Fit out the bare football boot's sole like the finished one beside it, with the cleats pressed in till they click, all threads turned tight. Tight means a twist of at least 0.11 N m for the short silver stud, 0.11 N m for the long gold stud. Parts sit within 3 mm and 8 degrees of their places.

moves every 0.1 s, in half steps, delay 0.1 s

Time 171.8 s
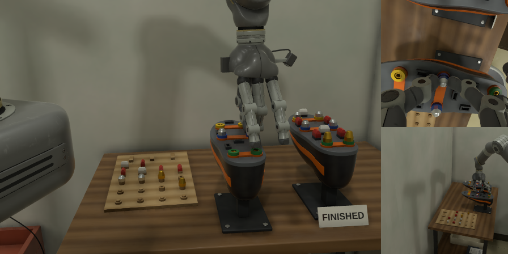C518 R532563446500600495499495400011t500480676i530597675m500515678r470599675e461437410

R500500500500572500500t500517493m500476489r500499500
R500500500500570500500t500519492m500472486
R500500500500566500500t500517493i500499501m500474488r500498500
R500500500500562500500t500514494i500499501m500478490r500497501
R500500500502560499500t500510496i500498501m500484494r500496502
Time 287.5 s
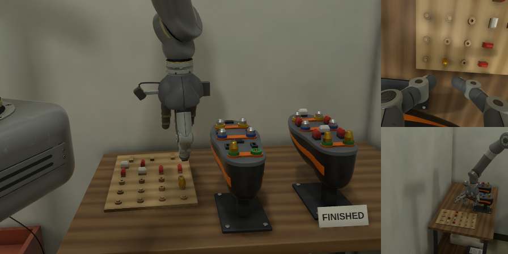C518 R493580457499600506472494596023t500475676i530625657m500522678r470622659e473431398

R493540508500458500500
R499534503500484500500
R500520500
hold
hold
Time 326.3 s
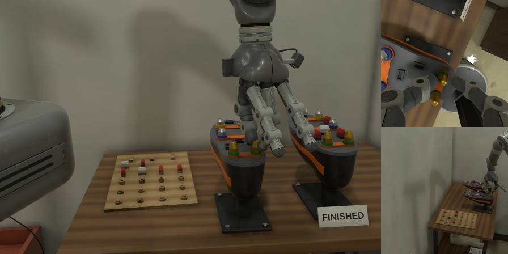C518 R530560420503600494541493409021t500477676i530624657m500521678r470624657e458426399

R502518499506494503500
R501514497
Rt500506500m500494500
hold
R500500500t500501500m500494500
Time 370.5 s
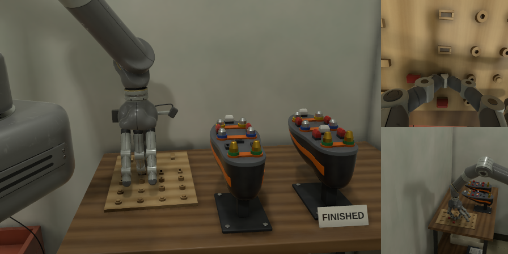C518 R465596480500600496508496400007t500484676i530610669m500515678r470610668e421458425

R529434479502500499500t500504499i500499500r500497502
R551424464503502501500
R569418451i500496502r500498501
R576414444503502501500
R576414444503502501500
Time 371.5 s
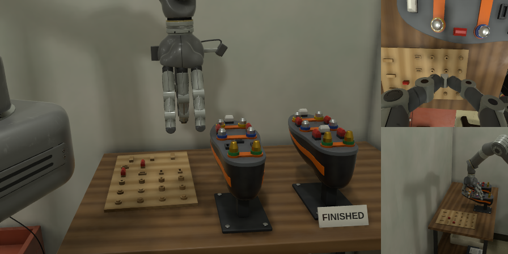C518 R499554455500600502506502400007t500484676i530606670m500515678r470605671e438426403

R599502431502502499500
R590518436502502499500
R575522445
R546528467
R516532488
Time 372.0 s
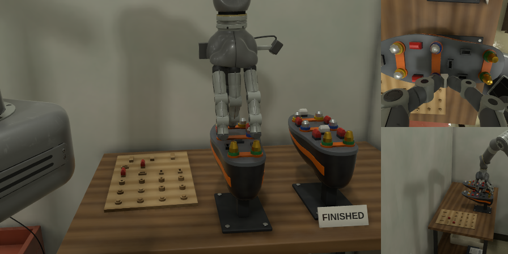C518 R523556438500600504504504400007t500484676i530606670m500515678r470605671e453427402

R500522500
hold
hold
hold
hold
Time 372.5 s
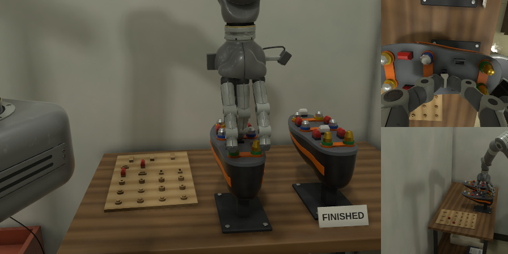C518 R524559438500600504504504400007t500484676i530606670m500515678r470605671e454428403

R501502502498500501500
R501502502496502500500
R499502503496502500500
R498502501496500500500
R500502500
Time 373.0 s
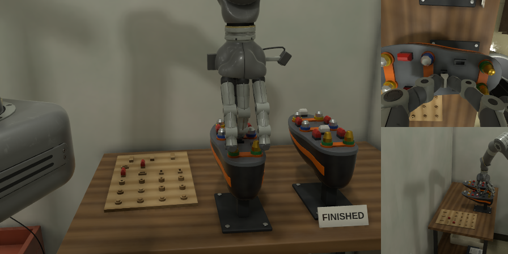C518 R524560438500600501503501400007t500484676i530606670m500515678r470605671e453430405

R501502502497500499500
R499502503496500500500
R498500501496500500500
R500502500496500500500
R500502500496500500500
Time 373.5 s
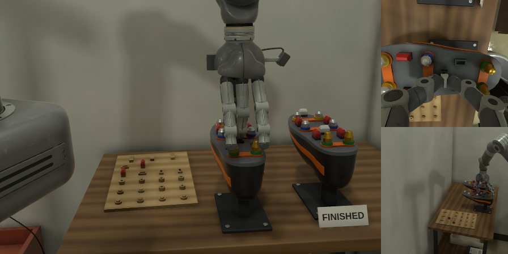C518 R524560438500600498503498400007t500484676i530606670m500515678r470605671e452432407

R501502502496500500500
R501500502496500500500
R500502500
R498504501497500499500
R498506501497500499500
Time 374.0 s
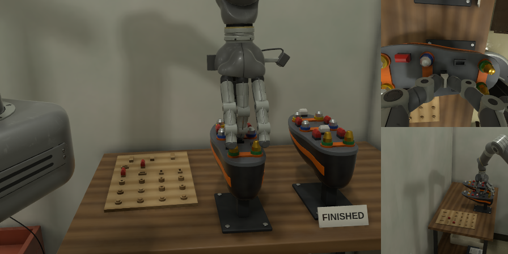C518 R524561439500600494503494400007t500484676i530606670m500515678r470605671e452434409

R500508500
R502510499
R500506500
hold
hold
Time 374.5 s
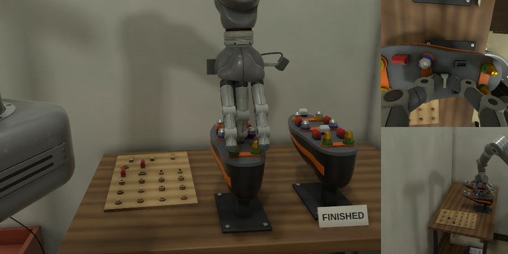C518 R524563439500600493503493400007t500484676i530606670m500514678r470605671e452435410

Rt500503499m500497499
Rt500501500m500499500
Rt500498500m500501500
Rt500497500m500503500
R500502500t500495500m500504500
hold
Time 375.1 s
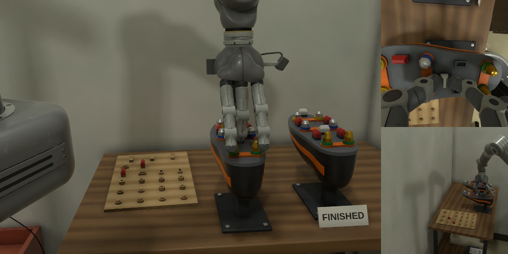C518 R524563439500600493503493400011t500482676i530606670m500517678r470605671e452435410

Rt500495501
Rt500495501
R501492502t500494501
R501478502
R500474500500490500500t500499500i500519486m500494500r500520486
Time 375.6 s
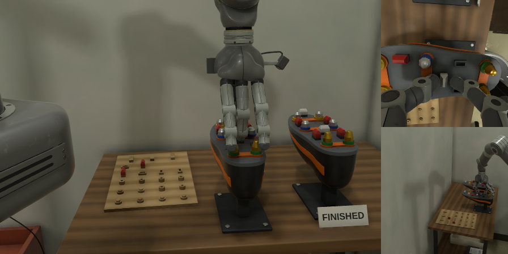C518 R524561439500600493503493400018t500478676i530606670m500519678r470605671e452434409

R500480500500468500500t500501500
R500492500500446500500m500494500
R502496499500428500500m500494500
R501498497503416501500m500494500
R502498499503412501500m500494500
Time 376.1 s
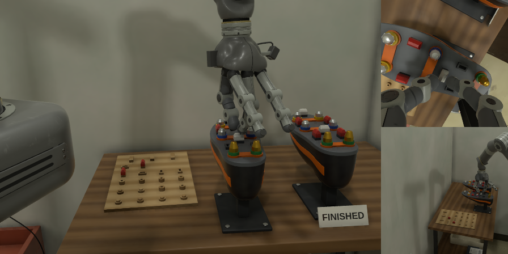C518 R524558439503600495555494417008t500479676i530624657m500511679r470624657e455428403

R502498499503410501500t500509497i500498502m500488495r500498502
R500500500501410502500t500504500i500501500m500498500r500500499
R502498499501416502500t500505500
R502498499501426502500t500503501r500501499
R502498499501442502500t500505500m500501500
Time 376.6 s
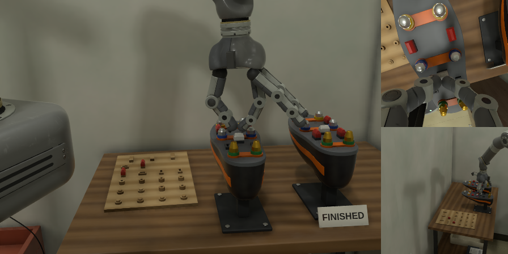C518 R524558439505600499598495483000t500484676i530625656m500506678r470624657e462423394

R499500498501460502500t500505500
R500502500500478500500t500505500
R500504500500492500500t500504498i500499501m500494497
R498510501t500508496i500493506m500486494r500493506
R500514500t500502499m500494498
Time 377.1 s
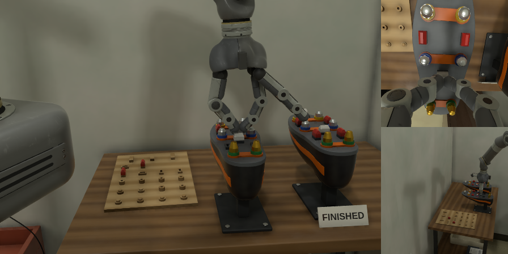C518 R524559439504600501600496504000t500488676i530624658m500507678r470623658e464423393

R499516498t500502499i500493506r500492506
R497522499t500507497i500493505m500488495r500492506
R497526499t500519491m500472484r500493505
R497528499t500529483i500495504m500458471r500492505
R497530499t500529484i500492505r500492505
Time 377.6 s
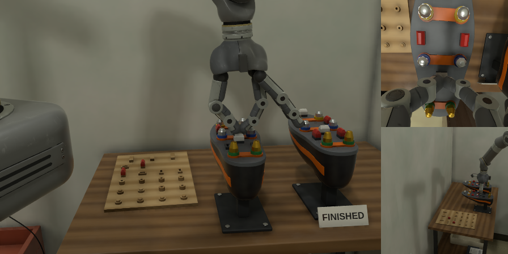C518 R525559439504600501600496504000t500488675i530613666m500505676r470610668e465423393

R497530499t500525487i500492505m500463477r500492505
R497524499t500521490i500496502m500468482r500492504
R497518499t500518492i500497502m500472486r500496502
R497510499t500514494m500477490r500501500
R497502499t500511496i500499500m500483493r500505498
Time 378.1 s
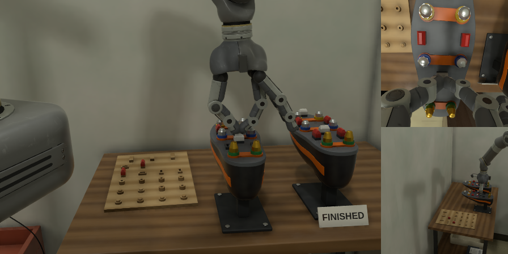C518 R525559439504600501600496504000t500488675i530605671m500505676r470603672e465423393

R499496498t500509496i500503498m500485494r500505497
R499490498t500502498i500510493m500497497r500510493
R500488500t500494500i500516489m500510500r500515489
Rt500491501i500515488m500514501r500516488
Rt500492501i500511491
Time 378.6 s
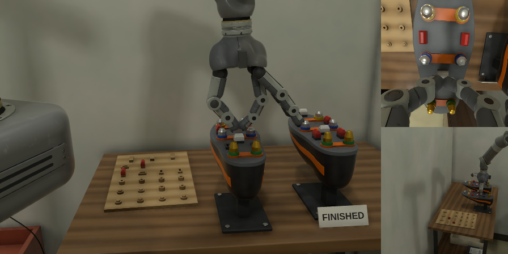C518 R524557439504600501600496503006t500483675i530619662m500512677r470619661e464422392

hold
Rr500502498
R500490500
R500474500
R491464508
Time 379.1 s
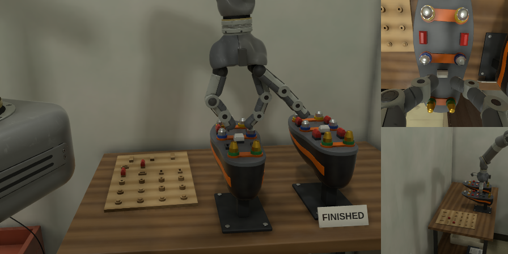C518 R525555439504600501600496503017t500478676i530625657m500519678r470624657e463421391

R475464521
R454472540
R432486562500498500500
R415494577
R411498581500498500500
